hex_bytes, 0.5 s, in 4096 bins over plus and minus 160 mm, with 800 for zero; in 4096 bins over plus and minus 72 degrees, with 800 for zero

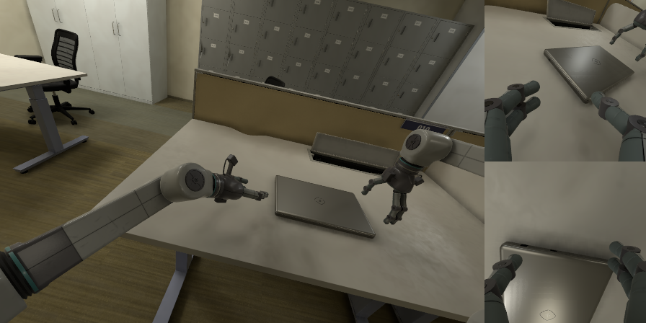R 539 388 488, -2 100 1, 10 1 -99, 112, tips 0 -65 145, 12 64 147, -12 64 147. L 101 372 455, 73 41 54, 67 -26 -70, 66, tips 0 43 146, 12 -40 147, -12 -40 147. Camera 454, 10 52 85, 98 -18 0

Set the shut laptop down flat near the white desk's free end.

9387E88CB7F17C790B1BF800800800800800800800800800800800800800800800799800800800800800800800800800
